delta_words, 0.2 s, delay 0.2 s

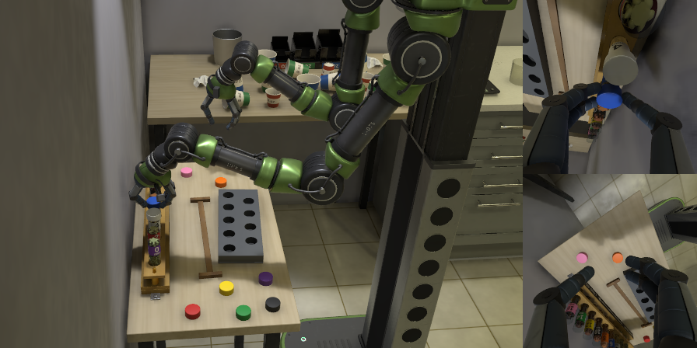R -83 912 1687, 0 100 0, 95 0 -32, 43, tips 0 -31 146, 12 30 146, -12 30 146. L -238 956 1320, -7 94 32, -96 3 -29, 28, tips 0 24 145, 12 -20 146, -12 -23 146. Base. Camera 1984, 2 54 84, 100 -4 0

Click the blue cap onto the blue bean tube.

R right 0 open 1t500500500i500500500m500500500 L right 0 open 10t500506500i500492500m500494500 B500500500
